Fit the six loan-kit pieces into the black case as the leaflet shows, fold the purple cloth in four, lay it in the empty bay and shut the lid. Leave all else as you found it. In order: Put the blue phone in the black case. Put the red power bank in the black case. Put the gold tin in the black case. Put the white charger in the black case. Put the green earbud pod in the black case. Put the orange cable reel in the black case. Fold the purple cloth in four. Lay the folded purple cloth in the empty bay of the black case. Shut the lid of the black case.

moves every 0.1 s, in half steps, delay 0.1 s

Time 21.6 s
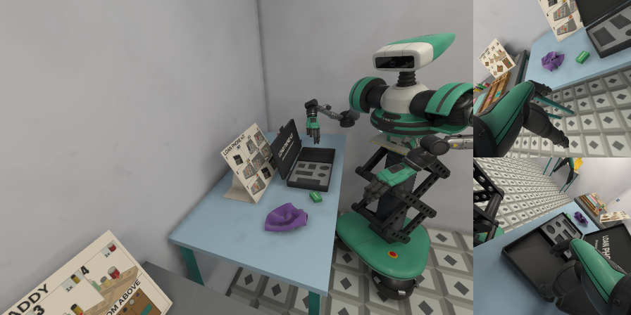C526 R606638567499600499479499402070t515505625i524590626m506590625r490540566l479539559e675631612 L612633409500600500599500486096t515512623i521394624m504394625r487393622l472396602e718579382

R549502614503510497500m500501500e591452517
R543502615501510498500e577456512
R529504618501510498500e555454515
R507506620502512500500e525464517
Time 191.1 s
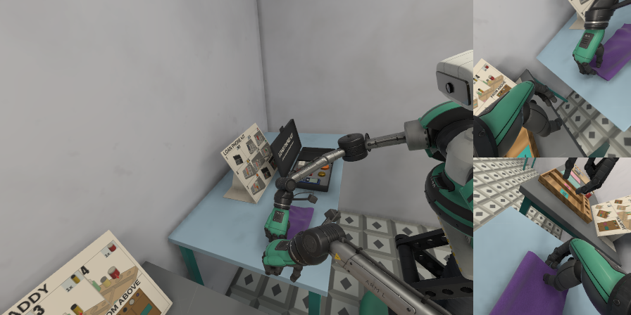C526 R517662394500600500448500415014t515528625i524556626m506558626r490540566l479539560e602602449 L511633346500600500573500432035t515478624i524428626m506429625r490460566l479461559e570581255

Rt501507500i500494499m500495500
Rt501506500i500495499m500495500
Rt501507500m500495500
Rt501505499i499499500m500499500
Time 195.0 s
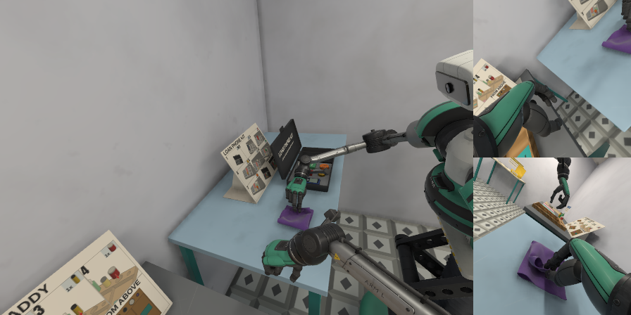C526 R542659435478591464452458423000t514535625i523547625m506549625r490543556l478541551e643613476 L511633346500600500573500432035t515478624i524428626m506429625r490460566l479461559e570581255

hold
R506500509
R513500518t502511496i500499499m500499498r500499502l500500501
R516500523t502499498i501513502m501511500r500497503l501499503
R514500523t501489499i501517501m500519500r500498508l501498507
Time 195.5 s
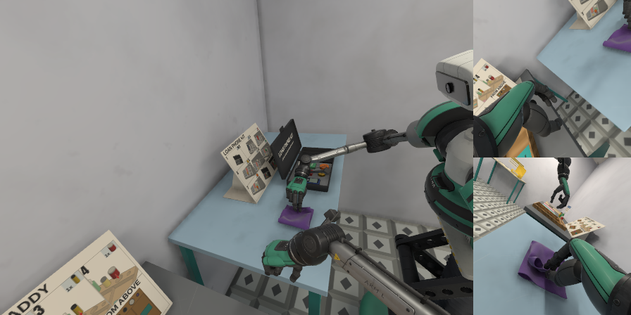C526 R543659437478591464452458423000t514535625i524547625m506549625r490543556l478541551e644613477 L511633346500600500573500432035t515478624i524428626m506429625r490460566l479461559e570581255

R514502523t501486500i501522501m500520501r500499505l500498505
R514500523i500516499r500500503
R514486521504500499500i499510499m500505500r500500502l500500502
R510468516509500496500i499503499
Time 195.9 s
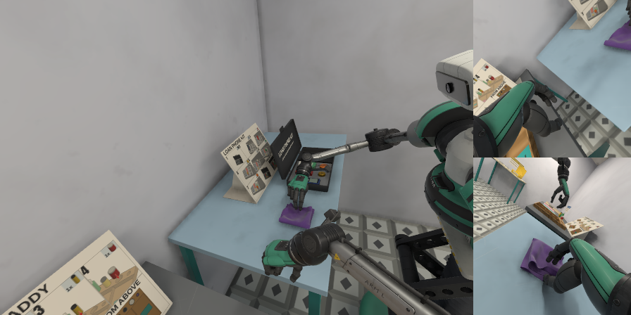C526 R546659441478591464452458423030t515525624i524568626m506570626r490541563l478539557e647612478 L511633346500600500573500432035t515478624i524428626m506429625r490460566l479461559e570581255

R500440498518500489500r500500502l501500502
R486426477525500484500r500500502
R462448439528498481500e436454499
R443484409530498480500e405466480
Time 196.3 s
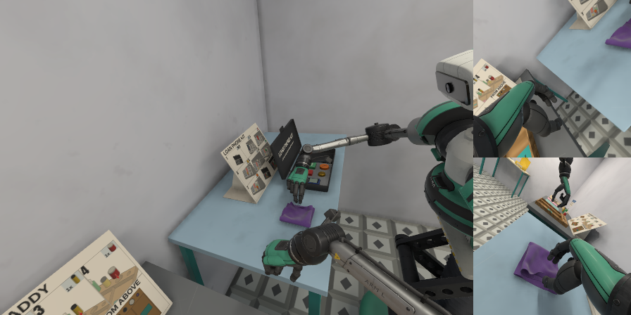C526 R546649442484595474450470419035t515522624i523571625m506571625r490540565l479539559e646606480 L511633346500600500573500432035t515478624i524428626m506429625r490460566l479461559e570581255

R436506398531500482500t500501500e394476464
R443510409527500485500e403482456
R458508430520500491500e426484460
R472506453513500495500
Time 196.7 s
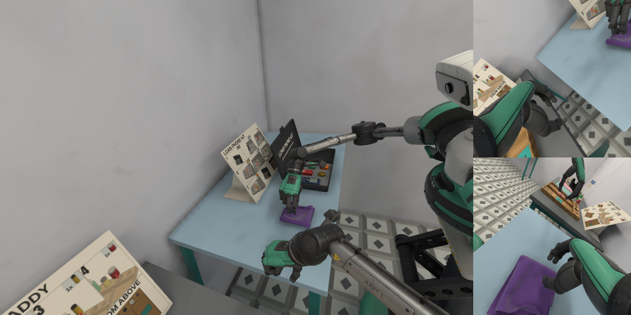C526 R535649424497600494448494415034t515522624i523571625m506571625r490540566l479539559e626600474 L511633346500600500573500432035t515478624i524428626m506429625r490460566l479461559e570581255

R486502477
R496500493
hold
R500498502500500500500
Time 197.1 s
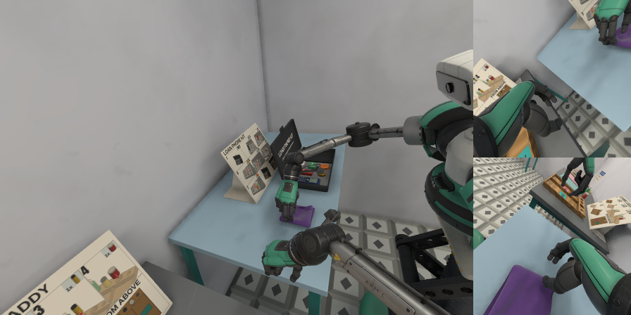C526 R531650418500600500448500415034t515522624i523571625m506571625r490540566l479539559e619599470 L511633346500600500573500432035t515478624i524428626m506429625r490460566l479461559e570581255

R500500500
hold
hold
hold
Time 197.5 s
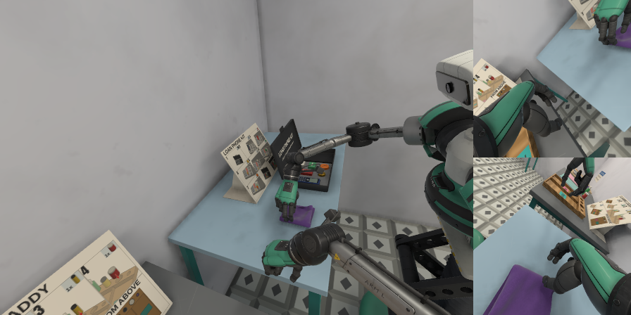C526 R531650418500600500448500415034t515522624i523571625m506571625r490540566l479539559e619599470 L511633346500600500573500432035t515478624i524428626m506429625r490460566l479461559e570581255

R505512503503496497500t500502500m500499500
R510526506507492496500t501507499i500497500m500497499r500500498l500500499
R512542505509492496500t500502500i500499500m500499500r500499500l501500500
R510548506507494496500t500498500r500500501l500500501
R507548502l500500501
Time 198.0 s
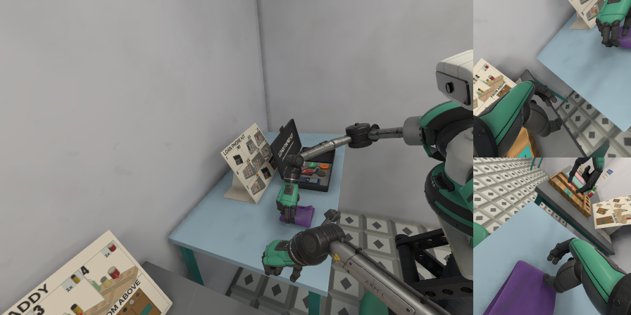C526 R533654419502600504451505413028t515527624i523569625m506569625r490540565l479539559e619600469 L511633346500600500573500432035t515478624i524428626m506429625r490460566l479461559e570581255

R502536501502498500500
R500520500
hold
hold
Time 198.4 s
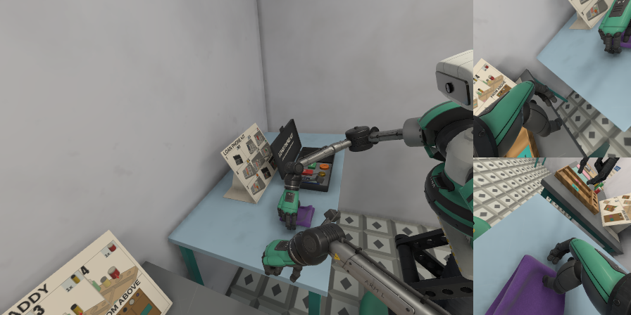C526 R533662420503600506453507412032t515523624i523570625m506570625r490540566l478539560e618603468 L511633346500600500573500432035t515478624i524428626m506429625r490460566l479461559e570581255

hold
R504502507t500502500i500499500m500498500
R507502513t500505500i500497500m500496500
R510502516m500495500
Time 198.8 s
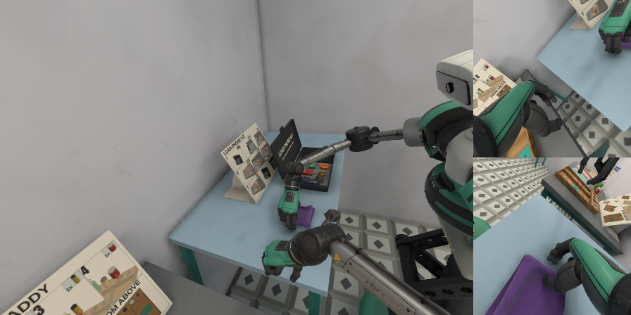C526 R534662420503600506453507412030t515524624i523570625m506569625r490540566l478539560e619603468 L511633346500600500573500432035t515478624i524428626m506429625r490460566l479461559e570581255

R510502514t500504500i500496500m500495500
Rt500503500i500496500m500495500
Rt500502500m500495500
R500502502t500502500i500496500m500495500
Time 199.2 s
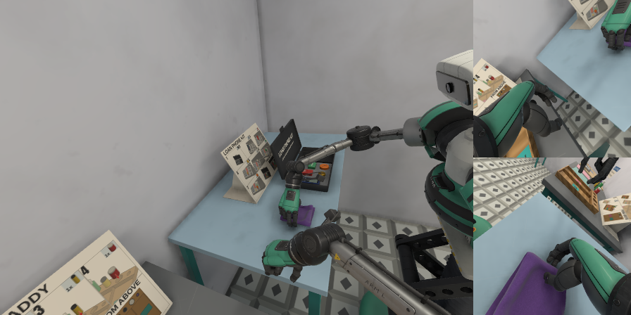C526 R535662422503600506453507412019t515530624i523565625m506562625r490540566l478539560e620603469 L511633346500600500573500432035t515478624i524428626m506429625r490460566l479461559e570581255

Rt500503500i500496500m500495500
Ri500496500m500495500
Rt500503500i500496500m500495500
Rt500504500i500496500m500495500
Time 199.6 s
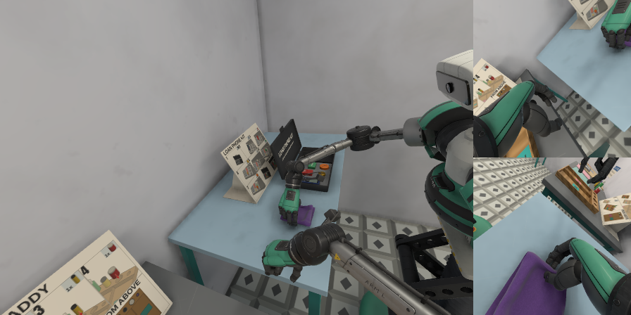C526 R535662422503600506453507412012t515532624i523560625m506556625r490540566l478539560e620603469 L511633346500600500573500432035t515478624i524428626m506429625r490460566l479461559e570581255

Ri500496500m500494500
Rt500505500i500496500m500494499
Rt500506500i500495500m500493499
Rt499502499i500495500m500497498
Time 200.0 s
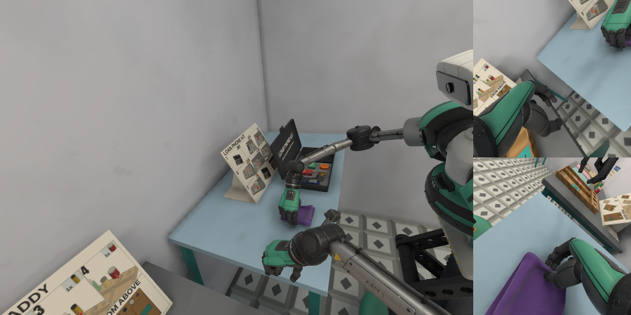C526 R535662422503600506453507412008t516532625i524556626m507553627r490540566l478539560e620603469 L511633346500600500573500432035t515478624i524428626m506429625r490460566l479461559e570581255

R502504501500500498500i500494500
R502504501i500493499
R502494501t500504499
R500482502t501508498i499497498m499496498r500500499l501500499
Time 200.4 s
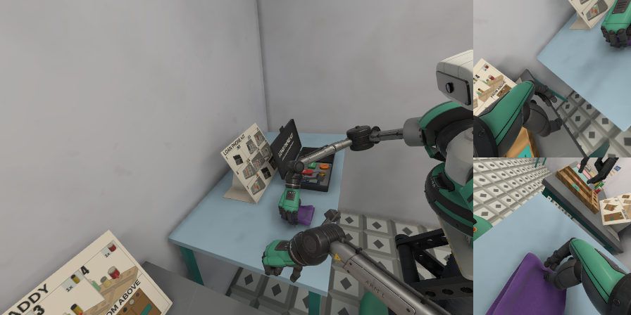C526 R535662422503600506453507412006t515531625i525552626m507553626r490540566l478539560e620603469 L511633346500600500573500432035t515478624i524428626m506429625r490460566l479461559e570581255

R500472502t501513497i498496498m499494498r500500497l501500497
R500468500t501515496i498495498m499493497e499480506
R500476500r500500497l501500497
Rm499493497r500500497l501500497
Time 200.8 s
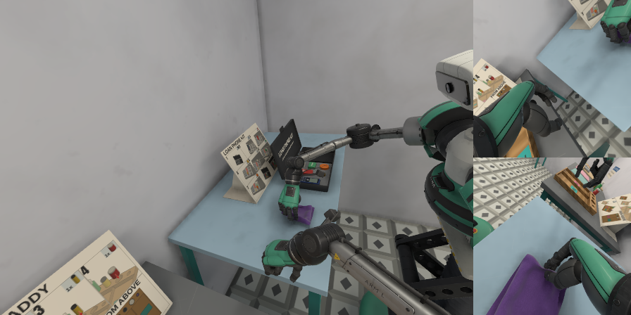C526 R535656423503600506453507412001t515534624i524548625m506551626r490540564l479539557e620601470 L511633346500600500573500432035t515478624i524428626m506429625r490460566l479461559e570581255

Rt501514496
Ri498496498r500500497l500500498
Rl500500498
Rr500501497l500500498
Rm500493496l500501498
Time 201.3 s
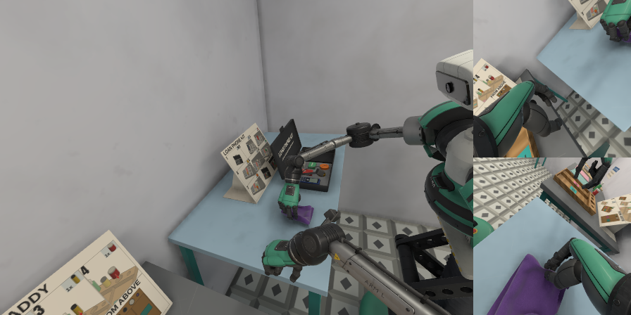C526 R535656423504600506453507412001t514533625i523548625m505551626r490540560l479539554e620599470 L511633346500600500573500432035t515478624i524428626m506429625r490460566l479461559e570581255

Rr500501498
Rr500501498l500501499
Rl500501499
Rr500501499
R503488505r499501499l500501499
R507472513r499502499
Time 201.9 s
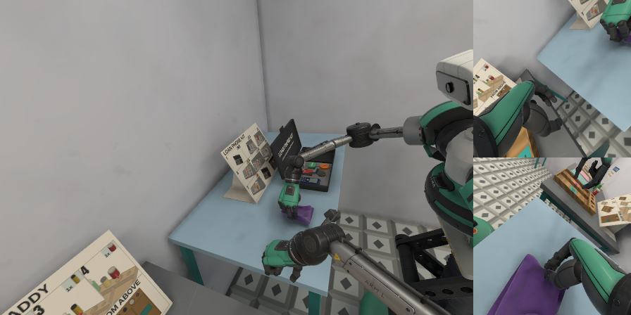C526 R535656423504600506453507412001t514533625i523548625m506551626r490542556l478541551e620599470 L511633346500600500573500432035t515478624i524428626m506429625r490460566l479461559e570581255

R516450525
R527432535
R544422543500510500500
R559424549500522500500
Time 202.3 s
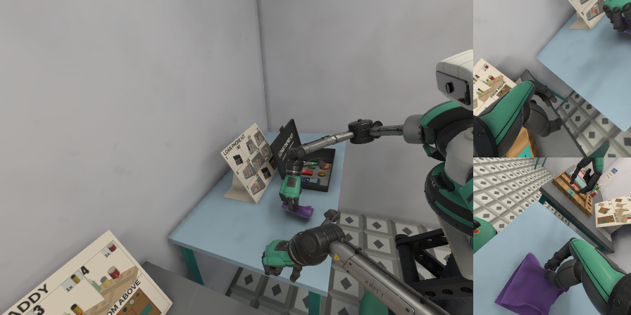C526 R538647427503600506453507412001t514533625i522548625m506551626r490543556l478542550e624596474 L511633346500600500573500432035t515478624i524428626m506429625r490460566l479461559e570581255

R575432554500532500500e597464550
R588440555498538500500e612462546
R592448556498540500500
R595454559498540500500
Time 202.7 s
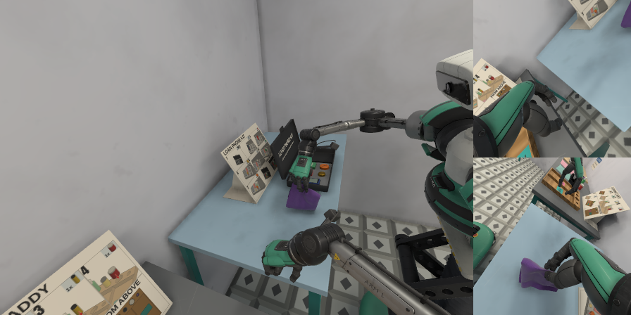C526 R552633437503600505436506423001t514533625i522548625m506551626r490543556l478542550e642589484 L511633346500600500573500432035t515478624i524428626m506429625r490460566l479461559e570581255

R592458564500540500500
R591466570500540500500
R589474577500540500500
R588484581498540500500
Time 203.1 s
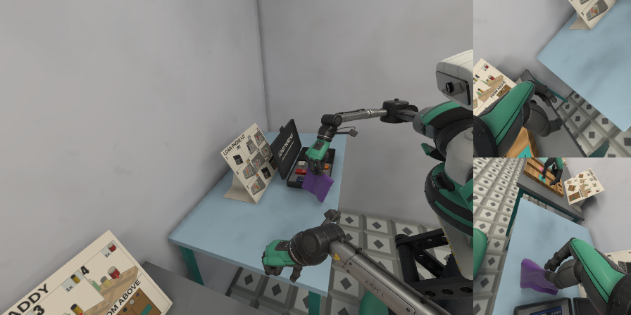C526 R571624450503600504417505444001t513533625i522548625m506551626r490543556l478542550e668584487 L511633346500600500573500432035t515478624i524428626m506429625r490460566l479461559e570581255

R585490586498540500500
R582496589500540500500
R580498590500540500500
R580500591500538500500e587480450
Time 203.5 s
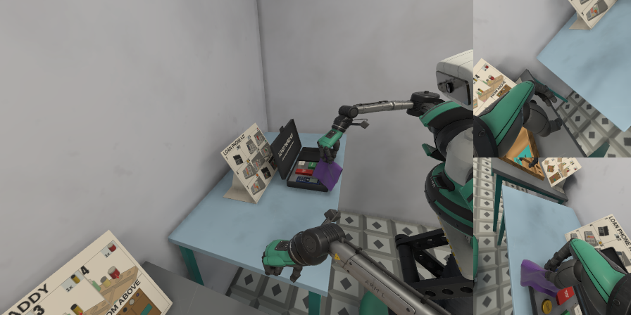C526 R588622467502600502405503469001t513533624i522548625m506551626r490543556l478542550e693578481 L511633346500600500573500432035t515478624i524428626m506429625r490460566l479461559e570581255

R578502590498538500500e578484448
R576502590498538500500e564488451
R574504591500538500500e551490457
R570504590500536500500
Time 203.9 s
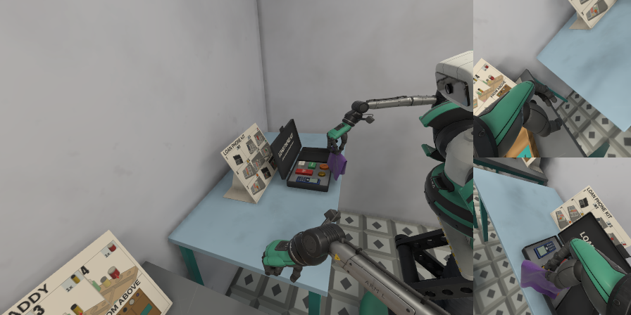C526 R604622486502600501400502496001t513533624i522547625m506551626r490543556l478542550e709574471 L511633346500600500573500432035t515478624i524428626m506429625r490460566l479461559e570582255

R565512587500536500500
R558514587500534500500
R554516586502534500500
R549516583502532501500
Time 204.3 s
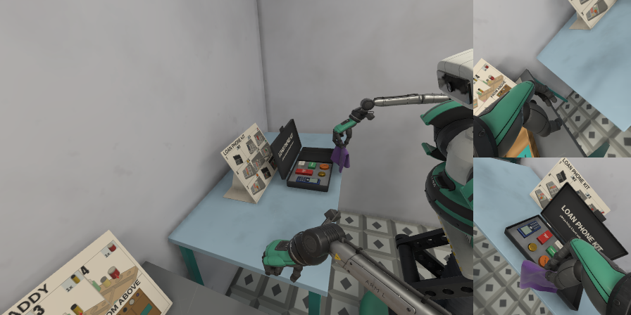C526 R618624504501600500402501522000t512534624i522547625m506551626r490543556l478542550e716572464 L511633346500600500573500432035t515478624i524428626m506429625r490460566l479461559e570581255

R546518579500530502500
R543516576500528502500
R538516569500522500500e495506505
R533516560e494512508
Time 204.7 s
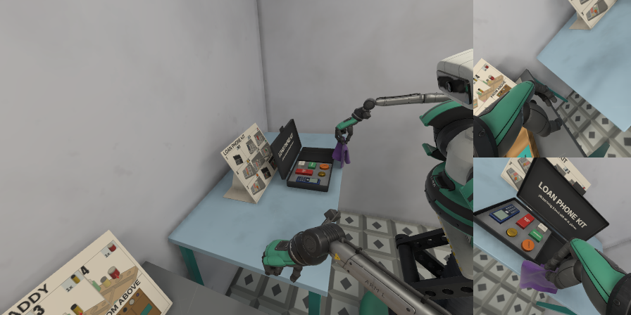C526 R627628521500600499409500542000t512534624i522547624m506551626r490543556l478542550e717571463 L511633346500600500573500432035t515478624i524428626m506429625r490460566l479461559e570581255

R527512549
R522508540
R514506525502500500500
hold
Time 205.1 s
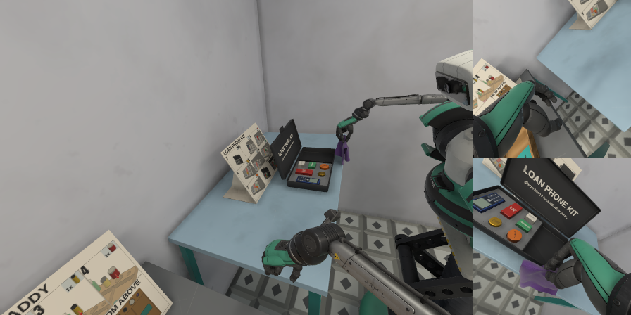C526 R633630531500600499411500546000t512534624i522547624m506551626r490543556l478542550e715573465 L511633346500600500573500432035t515478624i524428626m506429625r490460566l479461559e570581255

hold
hold
hold
hold
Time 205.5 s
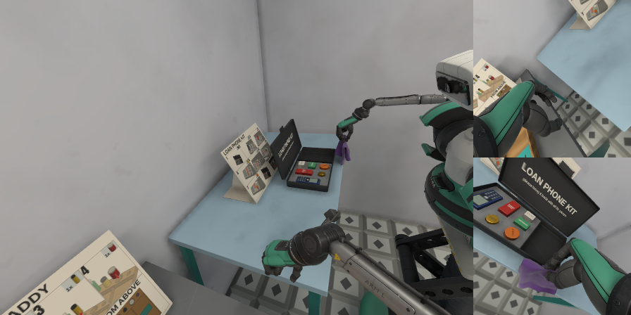C526 R634631533500600500411500546000t512534624i522547624m506551626r490543556l478542550e715574465 L511633346500600500573500432035t515478624i524428626m506429625r490460566l479461559e570581255

hold
hold
R500500500
hold
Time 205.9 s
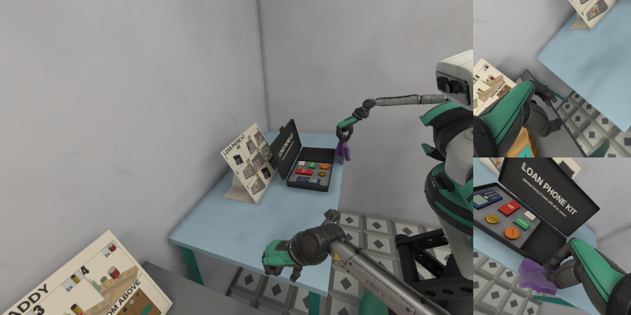C526 R634631533500600500411500546000t512534624i522547624m506551626r490543556l478542550e715574465 L511633346500600500573500432035t515478624i524428626m506429625r490460566l479461559e570581255

hold
hold
hold
hold
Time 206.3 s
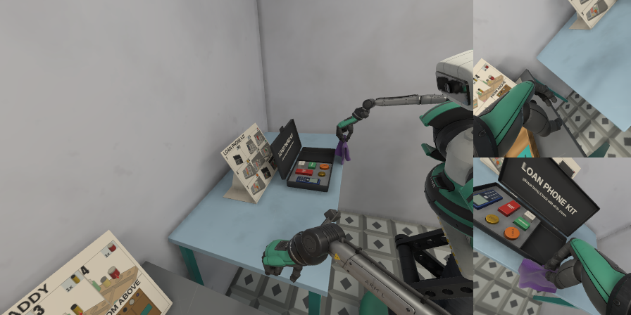C526 R634631533500600500411500546000t512534624i522547624m506551626r490543556l478542550e715574465 L511633346500600500573500432035t515478624i524428626m506429625r490460566l479461559e570581255

hold
hold
hold
hold
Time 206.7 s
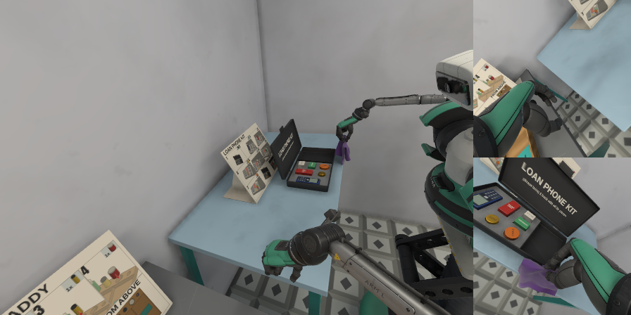C526 R634631533500600500411500546000t512534624i522547624m506551626r490543556l478542550e715574465 L511633346500600500573500432035t515478624i524428626m506429625r490460566l479461559e570581255

hold
hold
hold
hold
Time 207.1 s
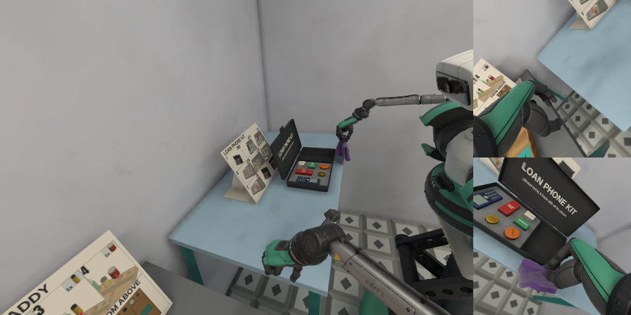C526 R634631533500600500411500546000t512534624i522547624m506551626r490543556l478542550e715574465 L511633346500600500573500432035t515478624i524428626m506429625r490460566l479461559e570581255

hold
hold
hold
hold
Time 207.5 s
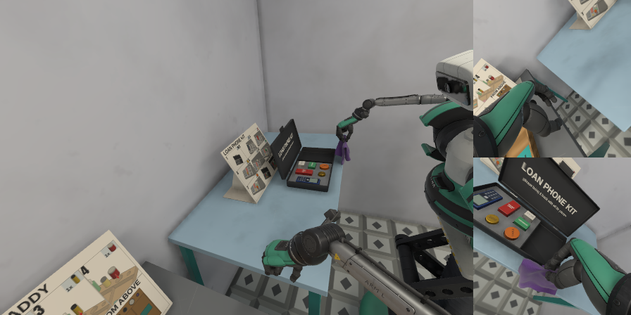C526 R634631533500600500411500546000t512534624i522547624m506551626r490543556l478542550e715574465 L511633346500600500573500432035t515478624i524428626m506429625r490460566l479461559e570581255

hold
hold
hold
hold
